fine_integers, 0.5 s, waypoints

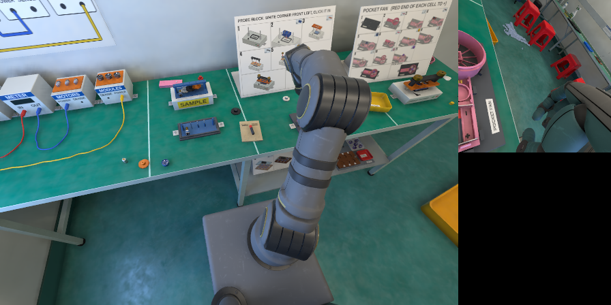R 391 -243 90, 1 0 -100, -81 -58 0, 7, tips 15 26 91, 15 53 91, 5 36 62. Base. Camera 7 142 601, 52 -13 -84, -23 -97 0
39122,-24312,9047,-27954,14330,-120,662,1458,2564,9054,1469,5335,9143,522,3636,6178,0,0,0

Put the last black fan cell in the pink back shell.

42956,-10624,9033,-31068,4403,-5,640,1436,2511,9021,1463,5355,9214,519,3648,6202,-22,-26,1
